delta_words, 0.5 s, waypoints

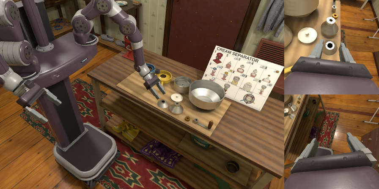R -376 624 571, 66 73 -16, -23 0 -97, 94. L 129 853 928, 60 62 -52, -66 0 -75, 52. Base. Camera 933, 1 68 74, 100 -1 0

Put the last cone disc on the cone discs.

R right 0 L right 18 down 34 near 13 tipaway 0
